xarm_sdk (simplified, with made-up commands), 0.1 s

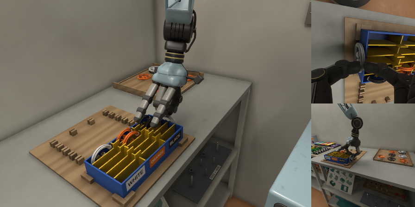R 554 9 943, -4 30 -95, -15 94 31, 5, tips 0 -16 158, 30 118 163, 0 12 160, -30 116 164. Base. Camera 136 476 1339, 62 -62 -49, -73 -68 -5
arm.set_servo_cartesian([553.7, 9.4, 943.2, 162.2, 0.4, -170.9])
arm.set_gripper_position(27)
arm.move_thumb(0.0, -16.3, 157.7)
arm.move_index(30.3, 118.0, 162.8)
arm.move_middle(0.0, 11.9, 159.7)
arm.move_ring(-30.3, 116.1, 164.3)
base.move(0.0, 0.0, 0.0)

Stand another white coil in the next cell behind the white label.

arm.set_servo_cartesian([552.8, 4.7, 954.0, 162.2, 0.4, -170.9])
arm.set_gripper_position(0)
arm.move_thumb(0.0, -9.3, 153.6)
arm.move_index(30.3, 110.0, 168.8)
arm.move_middle(0.0, 1.4, 153.3)
arm.move_ring(-30.3, 108.1, 170.3)
